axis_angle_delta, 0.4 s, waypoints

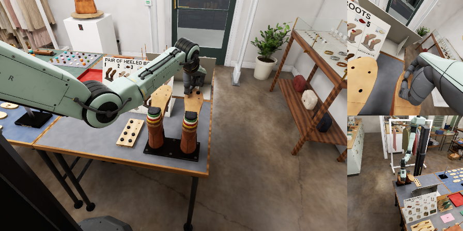R 310 671 232, 0 -5 -100, 12 99 -5, 4, tips 22 38 129, 25 69 131, 8 54 76, -13 52 67. Base. Camera 500 -41 714, -27 71 -65, 93 36 1

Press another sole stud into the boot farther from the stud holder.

position: 0.0 0.0 0.2; rotation: -0.96 0.29 -0.06 0.1; gripper: 0.6; thumb: 0.0 -0.1 0.0; index: 0.0 0.1 0.0; middle: 0.0 -0.1 0.1; ring: 0.0 -0.1 0.1
base: 0.0 0.0 0.0
